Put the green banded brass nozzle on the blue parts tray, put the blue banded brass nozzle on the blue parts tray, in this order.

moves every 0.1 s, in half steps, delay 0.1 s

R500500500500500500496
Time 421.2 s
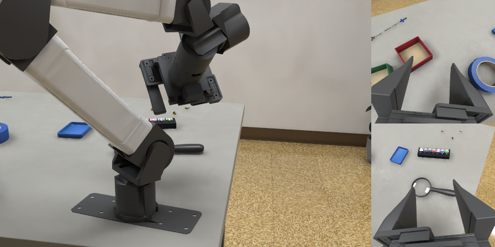C518 R489545464476562574591489539075 L350556514553554566568519430075

R506502511500494491500
R512506526501486477489
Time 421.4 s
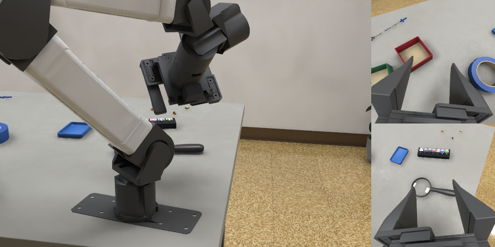C518 R489545464475563574591490539071 L350556514553554566568519430075

R517512543502472458500
R518520558502458442491
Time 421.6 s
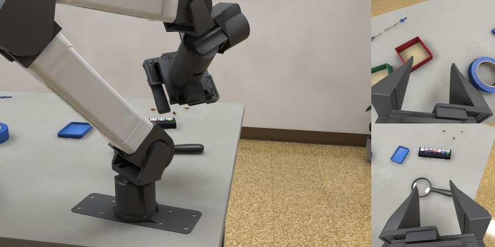C518 R489546465474563573590489543062 L350556514553554566568519430075

R520524566503444430500
R518528570504432423489
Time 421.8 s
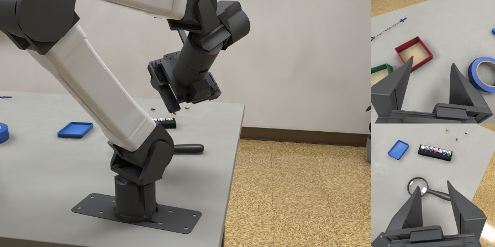C518 R489547469473567569583480552053 L350556514553554566568519430075

R518530570504422416500
R517534568507412412490
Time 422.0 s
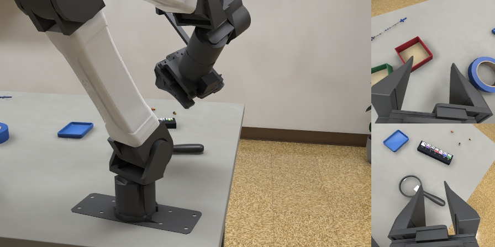C518 R490549475472571565570469564042 L350556514553554566568519430075

R514536563506404410500
R509542554504396411491
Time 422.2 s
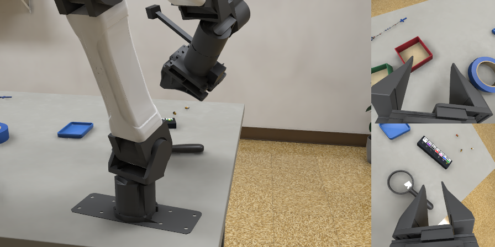C518 R490550480473575560549457576032 L350556514553554566568519430075

R507544551504390411500
R507546546502384412495
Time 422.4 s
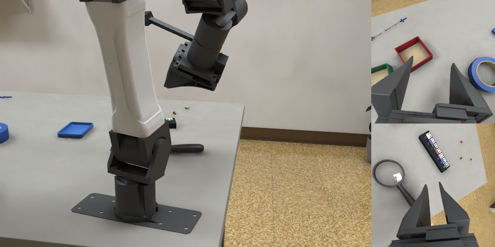C518 R490552486474579555520449583023 L350556514553554566568519430075

R509546545502382412500
R510546544502380415500
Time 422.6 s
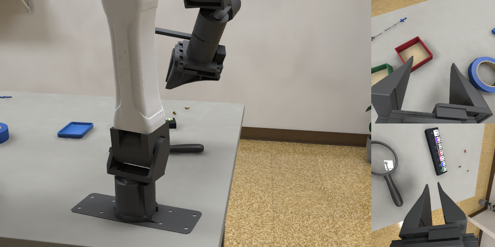C518 R490555491476583550488446584018 L350556514553554566568519430075

R510548544503378417500
R513548545502380419500
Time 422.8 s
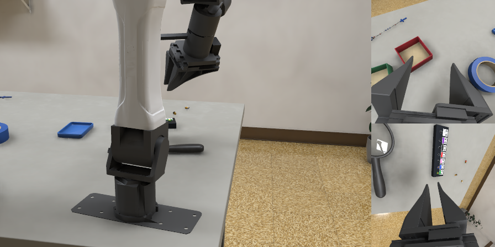C518 R489557496479587545456450575018 L350556514553554566568519430075

R513548545502382424500
R515548544501384427500
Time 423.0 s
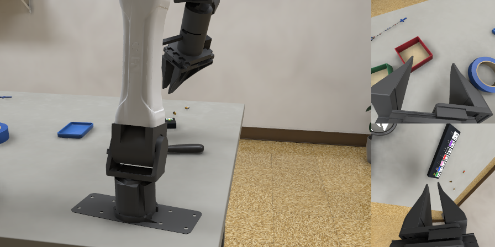C518 R489560500483590541430460558018 L350556514553554566568519430075

R515548549501390431500
R514548556504396436500
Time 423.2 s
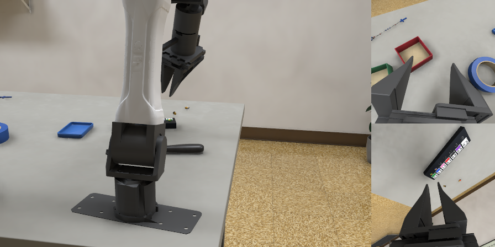C518 R488563505487592538411472537018 L350556514553554566568519430075

R514550556506410444500
R513552552506428456500
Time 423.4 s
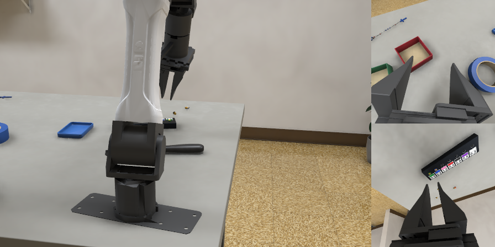C518 R488567508491593535402485514018 L350556514553554566568519430075

R514548542505448468500
R514540534503468480500
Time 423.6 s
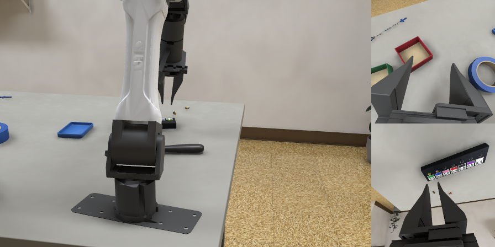C518 R488571511493594534400494497018 L350556514553554566568519430075

R512528523
hold
